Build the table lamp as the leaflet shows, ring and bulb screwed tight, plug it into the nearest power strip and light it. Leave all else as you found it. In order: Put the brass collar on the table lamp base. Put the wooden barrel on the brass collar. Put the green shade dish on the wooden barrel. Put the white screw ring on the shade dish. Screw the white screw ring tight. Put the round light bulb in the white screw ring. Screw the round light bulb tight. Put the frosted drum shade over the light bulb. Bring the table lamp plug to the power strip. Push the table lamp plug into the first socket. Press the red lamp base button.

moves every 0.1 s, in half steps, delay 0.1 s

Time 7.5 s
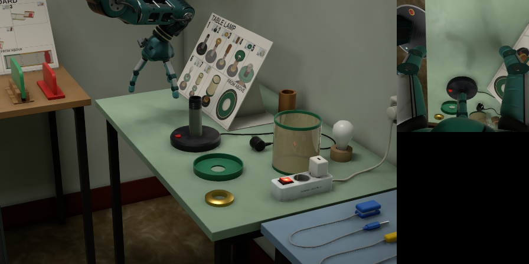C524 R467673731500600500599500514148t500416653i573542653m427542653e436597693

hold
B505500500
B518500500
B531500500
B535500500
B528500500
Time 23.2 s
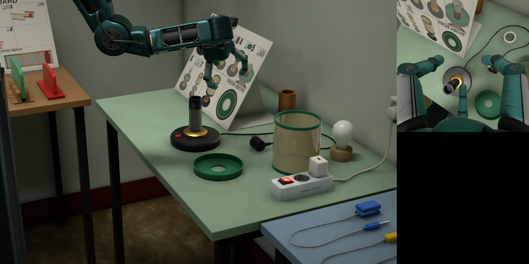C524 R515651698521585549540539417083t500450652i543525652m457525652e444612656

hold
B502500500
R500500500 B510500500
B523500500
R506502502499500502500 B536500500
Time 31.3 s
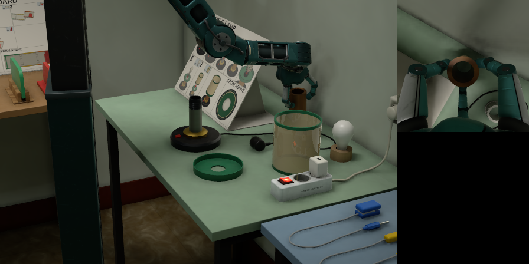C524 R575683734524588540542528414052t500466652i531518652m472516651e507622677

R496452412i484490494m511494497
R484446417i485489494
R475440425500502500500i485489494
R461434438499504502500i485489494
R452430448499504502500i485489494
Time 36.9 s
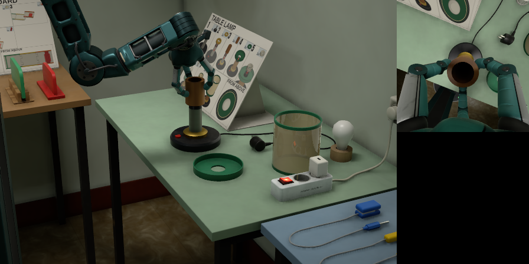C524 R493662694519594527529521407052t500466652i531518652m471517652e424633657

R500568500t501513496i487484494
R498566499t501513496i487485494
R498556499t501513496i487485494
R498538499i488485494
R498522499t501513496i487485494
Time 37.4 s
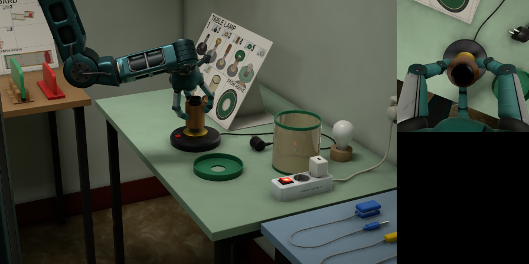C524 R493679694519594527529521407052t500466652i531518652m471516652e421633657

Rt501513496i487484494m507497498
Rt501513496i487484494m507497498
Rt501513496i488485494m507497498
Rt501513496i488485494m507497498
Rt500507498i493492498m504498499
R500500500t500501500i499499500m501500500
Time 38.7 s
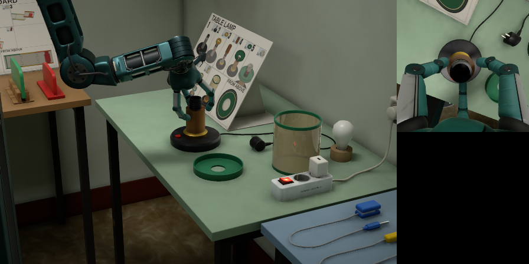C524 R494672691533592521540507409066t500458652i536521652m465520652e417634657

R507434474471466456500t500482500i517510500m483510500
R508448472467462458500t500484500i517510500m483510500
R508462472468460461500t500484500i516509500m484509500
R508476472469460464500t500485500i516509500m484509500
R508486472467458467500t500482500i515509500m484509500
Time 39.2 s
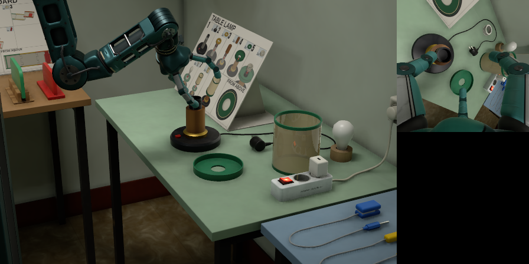C524 R497657683562577515563462432122t500430652i561535653m441534653e413635657

R508496472465454469500t500490501
R508506472466454471500t500493500
R510514473466452476500
R510520473465450477500t500499500
R510524473465450480500
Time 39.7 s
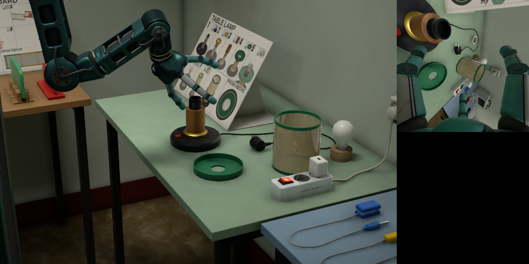C524 R500657675573564523568429481148t500415652i574542653m427542652e409636656

R510526473465450485500
R511526471464450486500
R510528473463448488500
R510530473463448491500
R512530474463448495500
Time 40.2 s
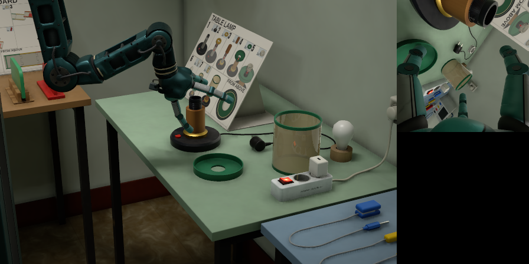C524 R502665668567564537553424537148t500416653i574542653m427542652e411635655

R512530474463448498500
R511530476461448501500
R511532476462450504500
R511534476462450507500
R512536477461450509500
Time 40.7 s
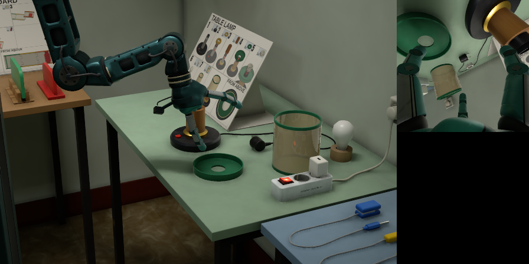C524 R505674661547578541523445580148t500416653i574542653m427542652e419634655

R512536477460450510500
R511536476461450513500
R511536479462452516500
R511538479460454518500
R511540479459454519500
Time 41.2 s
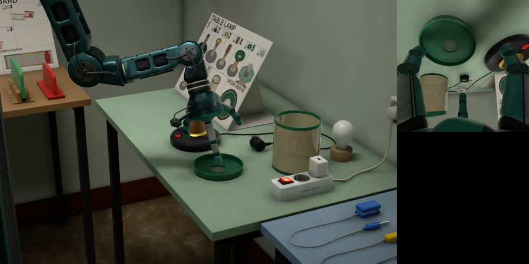C524 R507685654519595524484478596148t500416653i574542653m427542652e429631656

R512538481464458520500
R510532485470466517500
R505522489478478512500
R500510496490490505500
hold
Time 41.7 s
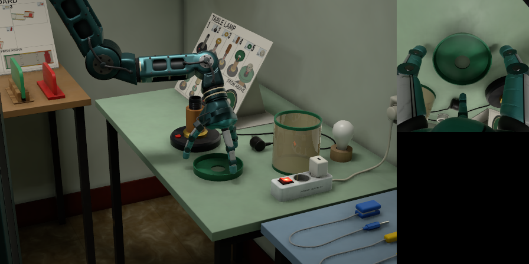C524 R509693649500600501456499590148t500416653i574542653m427542652e436628658

hold
hold
R503516499t500505500i495497500m504497500
R503530499t500511500i490494500m509495500
R501528498t500511500i490494500m510494500
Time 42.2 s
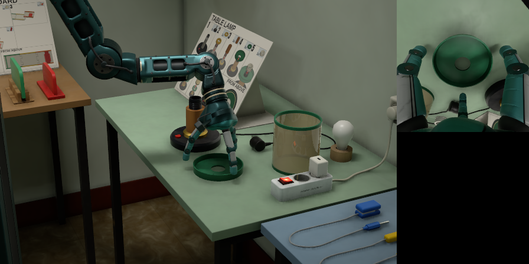C524 R509696649500600500455500590146t500419653i570541653m430541653e437628659

R500520500t500509499i491495499m509495499
Rt500504500i501500500m499500500
Rt500499501i494497502m505497502
Rt500503503i488493504m512493504
Rt500507503i483490503m518490503
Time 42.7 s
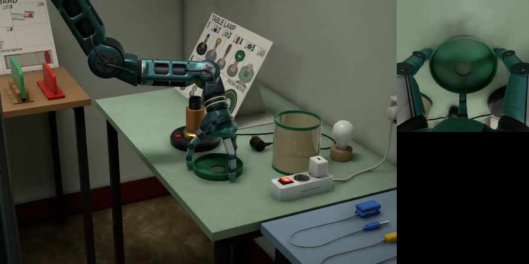C524 R509699649500600500455500590132t500426653i564537653m435537652e437628659

Rt500508502
Rm515491502
R500498500
R497478508500498500500
R494454517501494498500
R489432533499492497500
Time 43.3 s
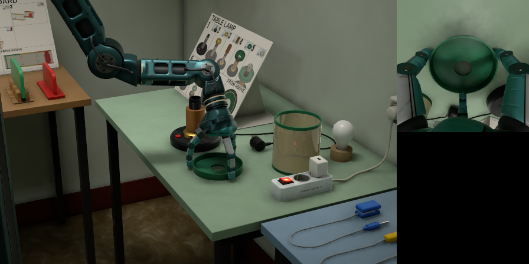C524 R509697649500600500455500589130t500427654i563537653m436537653e436628659

R484418547500488500500
R484414551499486502500
R483416553499486502500
R482416555502484501500
R482418558502482501500
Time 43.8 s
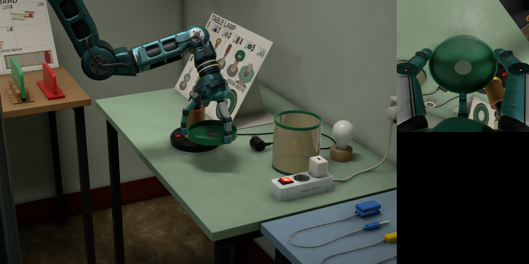C524 R504674663501600499444501583130t500427654i563537653m436537653e431630663

R479430567499480502500
R474444578499478502500
R472468589502476501500
R473490592502474501500
R475504577502476501500
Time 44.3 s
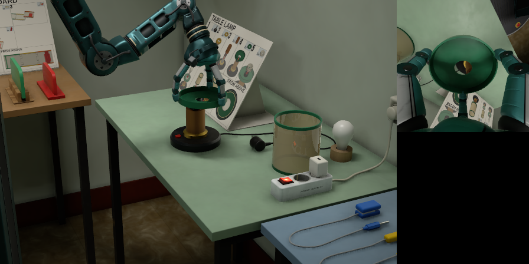C524 R498660684501600500428501570130t500427654i563537653m436537653e430629671

R481510556502482501500
R490508531500490500500
hold
R500500500502500501500
hold
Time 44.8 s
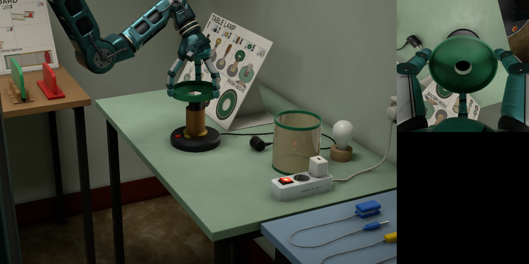C524 R494661694501600500421501561130t500427654i563537653m436537653e428629673

hold
R502508501
R502516501
R502520501
R500520500
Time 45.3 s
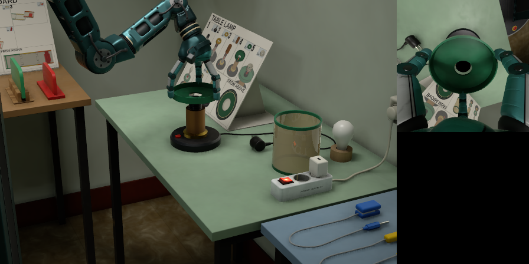C524 R494663694500600500421500561130t500427654i563537653m436537653e428630672

R500526500
R500530500
R500528500
R500520500
R500510500
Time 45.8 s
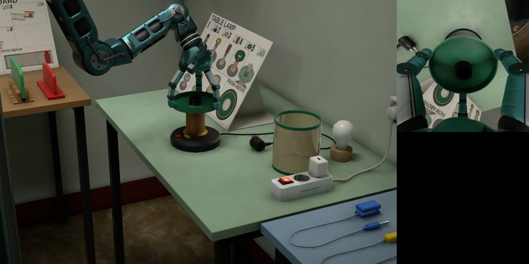C524 R495671694500600500421500561130t500427654i563537653m436537653e426630671

hold
R498500499
hold
R500500500t500505501i488492502m513493502
Rt500502500i495497501m505497501
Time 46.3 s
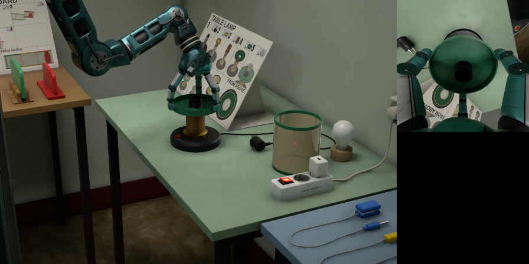C524 R494672694500600500421500561131t500426654i564537653m436537653e426631671

R500498500t500499500i501500500m499500500
R500496500t500499500i501501500m499501500
R500494500t500498500i502501500m499501500
R500484500t500498500i502501500m498501500
R500474500t500495500i504502500m496502500
R500470500t500494499i505503500m494503500
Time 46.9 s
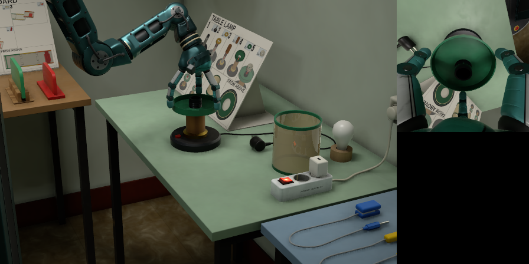C524 R494669694500600500421500561137t500423654i567538653m433538653e426630671

R500472500t500495499
R500482500t500497499i503502500
hold
hold
hold
R513492480503496502500t500503500i499499500m502499500
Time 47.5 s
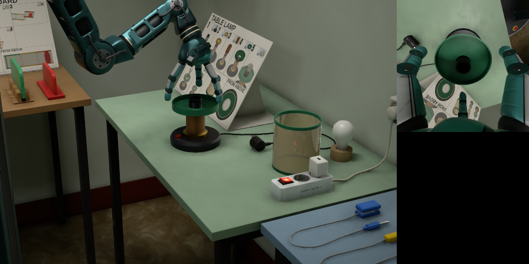C524 R494664694500600500421500561148t500417653i572542653m428542653e428630672

R528486456504492505500t500508500i494496500m507496500
R540484433505488508500t500512500i490494500m510494500
R547484419505484508500t500510500i491495500m510495500
R552486415505482508500t500507500i491495500m509495500
R550488418505482508500t500505500i491495500m509495500
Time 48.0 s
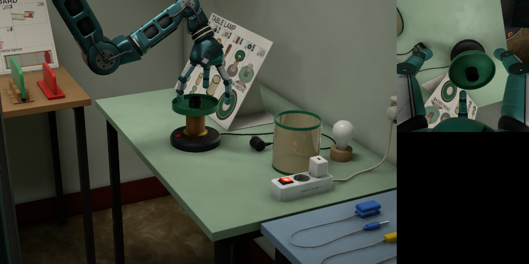C524 R504661679494600504415493552125t500430653i562536653m439535653e436628666

R542490430505486508500t500504500i491495500m509495500
R532492447504488505500t500506500i491495500m509495500
R517496470t500507500i491495500m510495500
Rt500508500i491495500m510494500
Rt500508500i491495500m509495500
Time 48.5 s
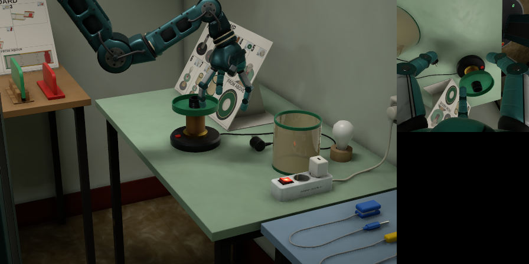C524 R512659665488599507410486542102t500437653i550529653m451528653e443625661

Rt500508500i496498500m504498500
Rt500508500i496498500m503498500
Rt500508500i497498500
Rt500500499i497498499m503498499 B503500501
Rt500504499i491495498m508495498 B512500505
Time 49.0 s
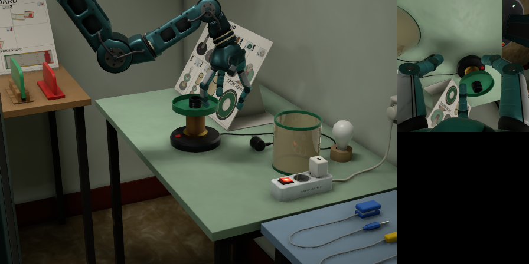C524 R512659665489599506410487542079t500451653i541524653m459523653e443625661

Rt500501500i499500500m501500500 B525500510
R506502502499500502500t500506500i495497500m504498500 B538501516
Rt500502501i503502501m496502501 B549501520
R511506502t500501500 B556501522
R506504502 B559501523
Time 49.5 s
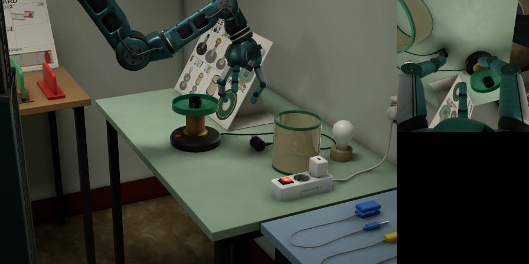C524 R529658674488599505408487538072t500454653i538522653m463522652e464625668

B559501524
B555501522
B548501520
B537501515
B525500509
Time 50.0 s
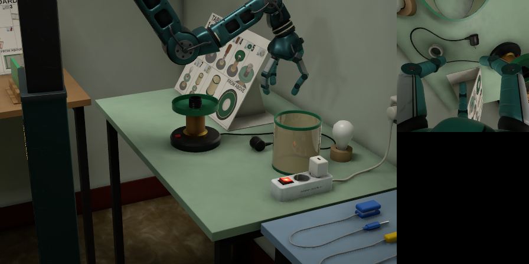C524 R557659693487599504406487530075t500454652i540523653m460523653e490625680

B511500503
hold
hold
hold
hold
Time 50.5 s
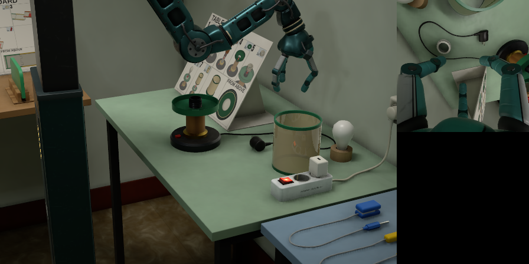C524 R560658695488599504405487529075t500454652i540523653m460523653e492625681

hold
hold
hold
hold
R509522502
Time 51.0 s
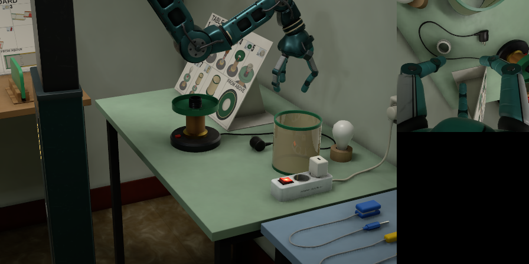C524 R560659695487599504405487529075t500454652i540523653m460523653e492625681

R523550507
R533574510
R539586510
R541592511
R539590510
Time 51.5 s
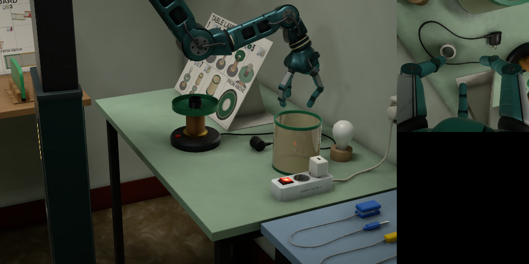C524 R568676697486599504405486529075t500454652i540523653m460523653e497622682

R533576508500498497500
R526558507
R515532505
R504510501
hold
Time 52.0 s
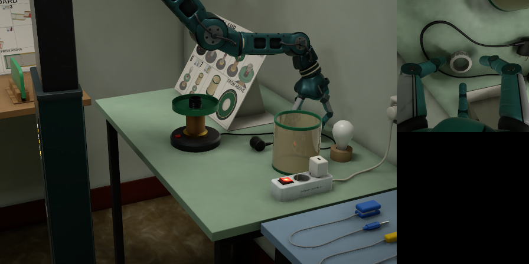C524 R575692699487599504405486528075t500454652i540523653m460523653e503617684

hold
R500518500t500506500i495497500m505497500
R500534500t500511500i490494500m510494500
R501532498t500512500i489494500m511494500
R501522498t500512500i489494500m511494500
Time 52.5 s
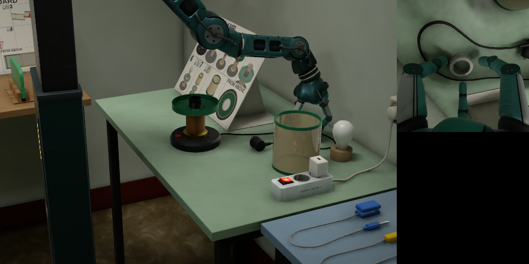C524 R574696699487599504405487528061t500461653i534520653m466520653e505616685

R500512500t500503499i496498499m504498499
Rt500506498i492496497m508495497
Rt500509497i487493495m513492495
Rt500511497i486492495m514492495
hold
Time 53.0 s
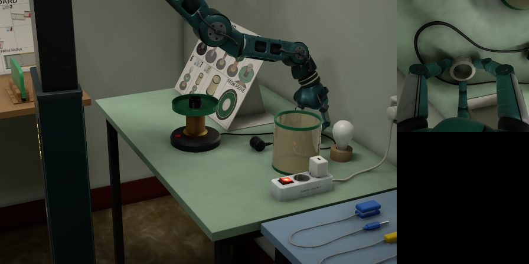C524 R575698699488599504405487528049t500467652i528516652m471517652e506615685

hold
R500474500
R500446500
R500422500
R500410500
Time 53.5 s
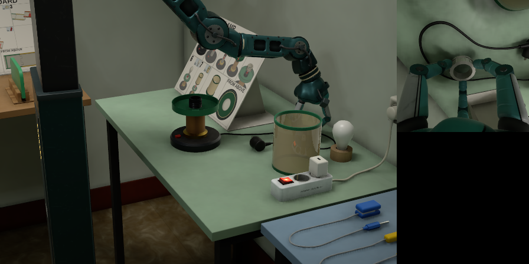C524 R575691699488599504405487528048t500467652i528516652m471516652e502618684

R498418499
R500436500
R500464500
hold
hold
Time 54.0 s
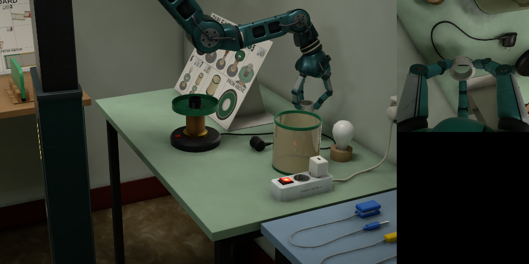C524 R574674699488599504405487528048t500467652i528516652m471516652e501619684

hold
R500494500
R500482500e500482500
R500466500e500464500
R500454500e500456500
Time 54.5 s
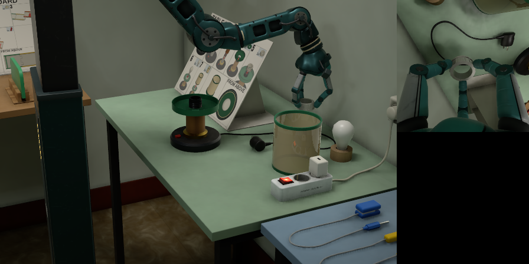C524 R574671699487599504405487528048t500467652i528516652m471516652e501615684

R500452500e500458500
R500454500e500460500
R500462500e500462500
R500478500e498466499
hold
